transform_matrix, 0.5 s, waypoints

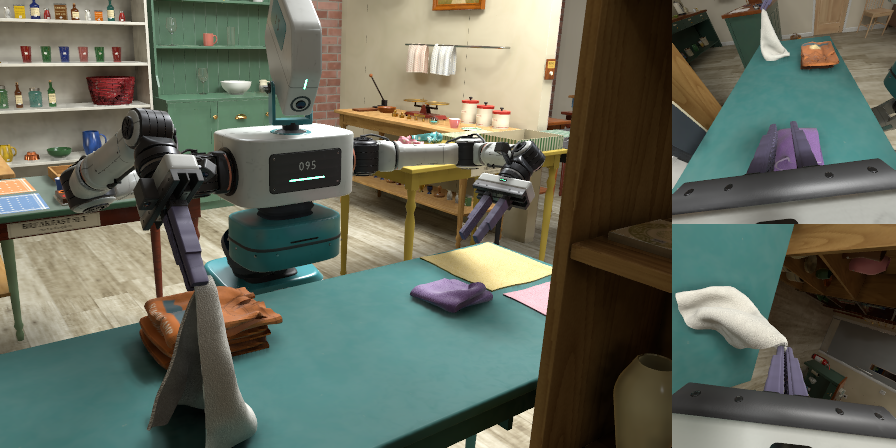R 643 -488 1030, 72 -3 -69, 69 15 71, 3. L 493 213 937, 13 -81 -58, -99 -16 0, 24. Base. Camera 1396 -782 1350, -79 55 -29, 57 82 2
right matrix: -0.079 0.686 0.723 0.643 0.988 0.151 -0.035 -0.488 -0.133 0.712 -0.690 1.030; gripper: 0.003
left matrix: 0.091 -0.987 0.129 0.493 -0.569 -0.158 -0.807 0.213 0.818 0.000 -0.576 0.937; gripper: 0.024
base: 0.000 0.000 0.000

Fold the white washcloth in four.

right matrix: -0.162 0.684 0.711 0.621 0.936 0.334 -0.109 -0.416 -0.312 0.648 -0.695 1.110; gripper: 0.000
left matrix: 0.090 -0.987 0.130 0.493 -0.568 -0.158 -0.807 0.213 0.818 -0.001 -0.576 0.937
